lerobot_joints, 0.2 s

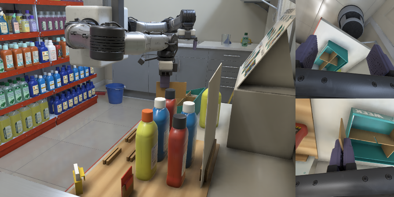R joints 92 45 -95 127 89 -86 61, 406 -164 176, 0 0 -100, -34 94 0, 2. L joints 86 72 -71 131 100 -103 -4, 370 320 268, 0 0 -100, 91 42 0, 94. Torso joints 367. Camera 716 -1134 461, -35 88 -32, 93 37 2
{"right_j1.pos": 92.0, "right_j2.pos": 45.4, "right_j3.pos": -95.4, "right_j4.pos": 126.5, "right_j5.pos": 88.7, "right_j6.pos": -86.2, "right_j7.pos": 60.9, "right_grip.pos": 2, "left_j1.pos": 86.4, "left_j2.pos": 71.5, "left_j3.pos": -71.0, "left_j4.pos": 131.2, "left_j5.pos": 99.6, "left_j6.pos": -102.5, "left_j7.pos": -4.4, "left_grip.pos": 100, "t1.pos": 367.4}

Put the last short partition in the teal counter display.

{"right_j1.pos": 92.3, "right_j2.pos": 35.8, "right_j3.pos": -95.0, "right_j4.pos": 121.9, "right_j5.pos": 89.7, "right_j6.pos": -85.9, "right_j7.pos": 77.0, "right_grip.pos": 0, "left_j1.pos": 87.0, "left_j2.pos": 71.4, "left_j3.pos": -70.7, "left_j4.pos": 131.0, "left_j5.pos": 100.3, "left_j6.pos": -103.0, "left_j7.pos": -4.4, "left_grip.pos": 100, "t1.pos": 361.8}
